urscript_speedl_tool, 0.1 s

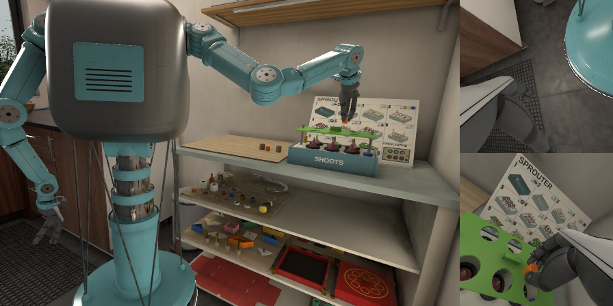R 423 57 880, -1 100 0, 71 0 70, 11, tips 15 33 124, 24 59 126, 6 59 125. L -677 563 812, -12 83 -55, 8 -54 -84, 96, tips 15 12 123, 21 -106 124, 4 -106 125. Base. Camera 1007, 1 23 97, 100 -4 0

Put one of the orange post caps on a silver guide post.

speedl(in_tool([-0.160, 0.127, 0.014, 0.03, -0.04, 0.68]), a=5) # right
rq_move(255) # right
set_thumb([0.000, 0.000, 0.000]) # right
set_index([0.000, 0.000, 0.000]) # right
set_middle([0.000, 0.000, 0.000]) # right
speedl(in_tool([0.000, 0.000, 0.000, 0.00, 0.00, 0.00]), a=5) # left
rq_move(0) # left
set_thumb([0.000, 0.000, 0.000]) # left
set_index([0.000, 0.000, 0.000]) # left
set_middle([0.000, 0.000, 0.000]) # left
set_base([0.000, 0.000, 0.00])
